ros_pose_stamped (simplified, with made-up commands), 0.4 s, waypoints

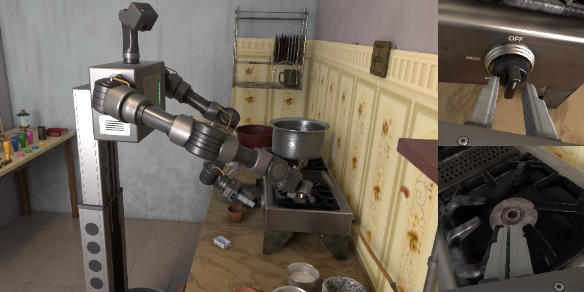R 728 -106 1052, 29 80 -53, 94 -33 0, 2. L 551 -33 954, 88 -11 -47, -12 -99 0, 28. Base. Camera 598 -1402 1611, -13 95 -30, 99 15 2
right_pose: {position: {x: 0.7277, y: -0.1056, z: 1.0517}, orientation: {x: -0.714, y: -0.505, z: -0.397, w: 0.279}}
right_gripper: {position: 0.0015}
left_pose: {position: {x: 0.5508, y: -0.0330, z: 0.9545}, orientation: {x: 0.856, y: -0.053, z: 0.513, w: 0.031}}
left_gripper: {position: 0.0278}
base: {forward: 0.0000, left: 0.0000, turn_left: 0.000}

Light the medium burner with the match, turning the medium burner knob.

right_pose: {position: {x: 0.7278, y: -0.1056, z: 1.0517}, orientation: {x: -0.714, y: -0.505, z: -0.397, w: 0.279}}
right_gripper: {position: 0.0004}
left_pose: {position: {x: 0.5507, y: -0.0333, z: 0.9545}, orientation: {x: 0.856, y: -0.053, z: 0.513, w: 0.031}}
left_gripper: {position: 0.0248}
